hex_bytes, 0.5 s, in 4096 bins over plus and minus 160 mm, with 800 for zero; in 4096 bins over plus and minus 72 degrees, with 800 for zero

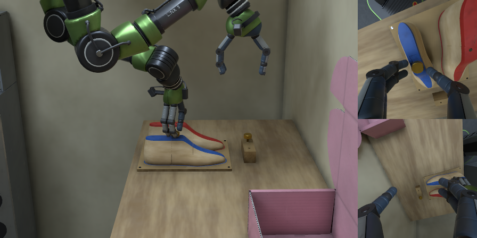R 161 322 1280, 0 100 0, -97 0 23, 85, tips 0 -52 146, 12 51 147, -12 51 146. L -20 551 1442, 1 100 -1, 44 1 90, 37, tips 0 27 146, 12 -26 147, -12 -27 147. Base. Camera 669, -1 34 94, 100 2 0

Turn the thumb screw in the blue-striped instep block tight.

80080080080080080052F8008008008008008008008008007F77FC7F87F481119EB52800800800800800800800800800800800800
